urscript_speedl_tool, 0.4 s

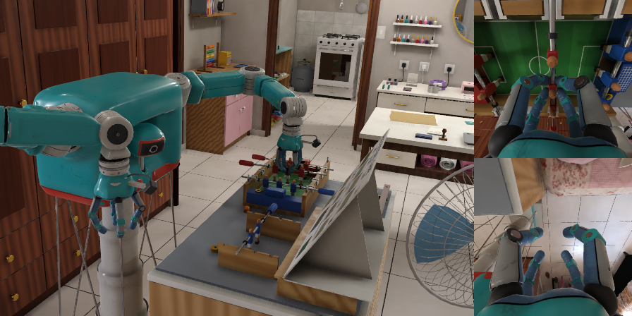R -234 492 933, 1 100 0, -93 1 -37, 44, tips 0 -29 123, 29 0 123, 0 29 123, -29 0 123. L 195 571 1534, 0 100 2, 39 2 -92, 15, tips 0 14 123, 15 0 123, 0 -14 123, -14 0 123. Base. Camera 675, 1 33 94, 100 -4 0

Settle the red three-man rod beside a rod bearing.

speedl(in_tool([0.000, 0.000, 0.000, 0.00, 0.00, 0.00]), a=5) # right
rq_move(165) # right
set_thumb([0.000, 0.000, 0.000]) # right
set_index([0.000, 0.000, 0.000]) # right
set_middle([0.000, 0.000, 0.000]) # right
set_ring([0.000, 0.000, 0.000]) # right
speedl(in_tool([0.002, 0.001, 0.004, 0.00, 0.00, 0.00]), a=5) # left
rq_move(254) # left
set_thumb([0.000, 0.000, 0.000]) # left
set_index([0.000, 0.000, 0.000]) # left
set_middle([0.000, 0.000, 0.000]) # left
set_ring([0.000, 0.000, 0.000]) # left
set_base([0.000, 0.000, 0.000])
